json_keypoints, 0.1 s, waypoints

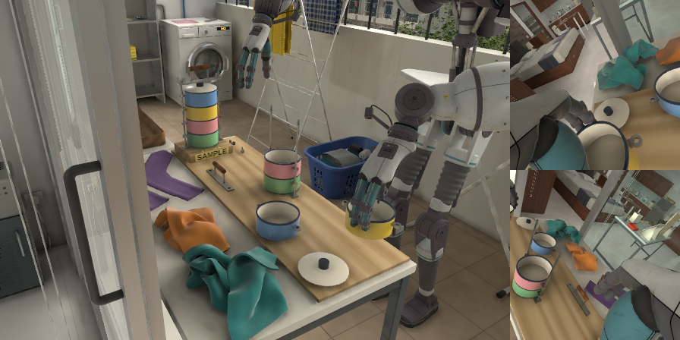R 669 -238 284, 0 1 -100, 87 50 1, 119, tips 21 -14 152, 34 130 153, 9 130 154. L 708 347 116, 0 0 -100, -91 -41 0, 102, tips 21 2 153, 34 -120 154, 9 -120 154. Base. Camera 1352 904 621, -46 -77 -45, -86 51 1
{"right": {"points": [669.1, -238.3, 403.8, 609.2, -272.1, 283.4, 729.8, -203.1, 284.2], "thumb": [21.2, -13.7, 151.7], "index": [34.0, 129.7, 153.4], "middle": [8.7, 130.1, 154.3]}, "left": {"points": [707.5, 347.7, 236.4, 652.4, 322.4, 116.2, 763.7, 372.2, 116.5], "thumb": [21.4, 2.1, 153.4], "index": [33.8, -119.9, 154.5], "middle": [8.7, -120.5, 154.4]}, "base": [0.0, 0.0, 0.000]}

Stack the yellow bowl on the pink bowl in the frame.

{"right": {"points": [668.8, -238.6, 403.3, 608.9, -272.4, 282.9, 729.6, -203.4, 283.8], "thumb": [21.5, -13.6, 151.6], "index": [34.0, 129.7, 153.7], "middle": [8.7, 130.3, 154.3]}, "left": {"points": [707.7, 338.5, 292.4, 659.0, 317.0, 172.2, 757.1, 360.4, 172.6], "thumb": [22.4, -21.8, 154.4], "index": [32.6, -106.0, 155.5], "middle": [8.8, -107.8, 154.2]}, "base": [0.8, -0.1, 0.000]}
